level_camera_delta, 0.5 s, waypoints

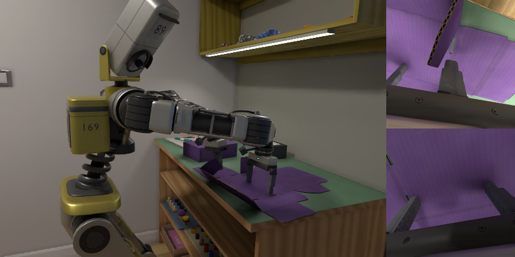R 261 384 987, -7 100 -4, -46 0 89, 110. L 122 353 1104, 23 97 -6, -44 16 88, 0. Base. Camera 400, 0 17 99, 100 -2 0

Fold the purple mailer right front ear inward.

R507473423510502493460 L558491515507501525540 B500500500
